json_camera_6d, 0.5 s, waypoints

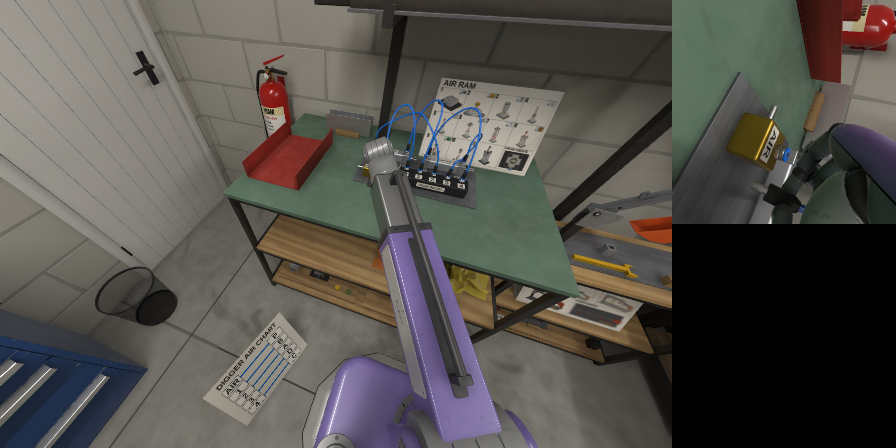R 177 -221 819, 68 8 73, -60 -52 61, 0, tips 18 36 104, 19 58 104, 7 32 70, -8 28 65, -17 31 57. Base. Head 20 50. Camera 1396, 0 -64 -77
{"arm": {"position": [0.177, -0.221, 0.819], "rotation": [-0.428, 0.850, 0.307, -0.597, -0.520, 0.611], "gripper": 0.000, "thumb": [0.018, 0.036, 0.104], "index": [0.019, 0.058, 0.104], "middle": [0.007, 0.032, 0.070], "ring": [-0.008, 0.028, 0.065], "little": [-0.017, 0.031, 0.057]}, "base": [0.000, 0.000, 0.000], "head": [0.350, 0.874]}

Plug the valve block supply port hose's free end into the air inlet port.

{"arm": {"position": [0.154, -0.291, 0.842], "rotation": [-0.199, 0.729, 0.655, -0.549, -0.636, 0.542], "gripper": 0.000, "thumb": [0.020, 0.054, 0.092], "index": [0.023, 0.040, 0.090], "middle": [0.007, 0.032, 0.071], "ring": [-0.008, 0.028, 0.063], "little": [-0.017, 0.031, 0.057]}, "base": [0.000, 0.000, 0.000], "head": [0.350, 0.873]}
